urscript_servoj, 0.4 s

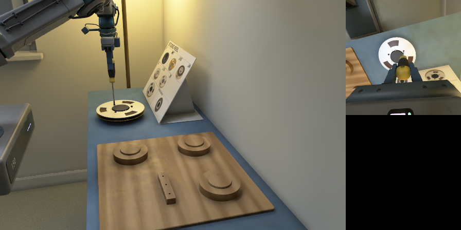R joints -25 64 63 70 -56 77 -88, 434 516 1017, 1 0 -100, 15 99 0, 31. Torso joints 600. Base. Camera 378 -727 1320, 23 89 -40, 97 -25 0
servoj([-0.4285, 1.1190, 1.0996, 1.2160, -0.9760, 1.3361, -1.5293])
rq_move(183)
set_torso([0.600])
set_base([0.000, 0.000, 0.0000])

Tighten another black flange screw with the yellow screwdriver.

servoj([-0.4414, 1.1013, 1.0540, 1.2185, -0.9342, 1.3062, -1.1208])
rq_move(205)
